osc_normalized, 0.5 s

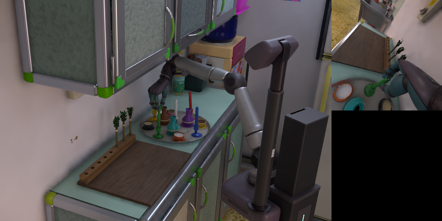R 610 146 165, -5 2 -100, -18 98 3, 13, tips 14 33 124, 24 61 125, 6 60 125, -10 42 60, -21 40 55. Base. Camera -867 1236 976, 72 -55 -41, -60 -80 3

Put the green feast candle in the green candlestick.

[0.001, -0.001, 0.058, 0.000, 0.000, 0.000, 0.90, 0.006, 0.026, 0.000, 0.000, -0.024, -0.003, 0.000, -0.030, 0.002, 0.001, -0.007, 0.030, 0.000, -0.006, 0.026, 0.000, 0.000, 0.000]
